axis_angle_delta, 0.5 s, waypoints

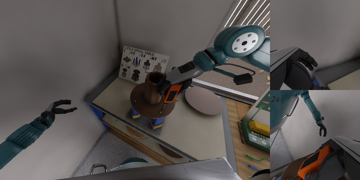R 337 -166 345, 1 4 -100, 9 100 4, 35, tips 13 21 124, 19 71 125, 3 72 126. L 456 344 156, 58 -58 -57, -71 -71 0, 57, tips 15 -11 124, 21 -83 125, 4 -83 125. Base. Head -6 48. Camera 126 -8 621, 66 -7 -74, -10 -99 0

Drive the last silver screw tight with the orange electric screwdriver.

right position: 0.1 0.0 -0.7; rotation: -0.34 0.23 -0.91 1.1; gripper: 2.0; thumb: 0.6 4.3 -1.7; index: 0.1 -2.8 -1.1; middle: 0.1 -1.7 -0.6
left position: 0.0 0.0 0.0; rotation: 0.24 0.57 -0.79 0.1; thumb: 0.0 0.0 0.0; index: 0.0 0.1 0.0; middle: 0.0 0.0 0.0
head: 0.1 0.0
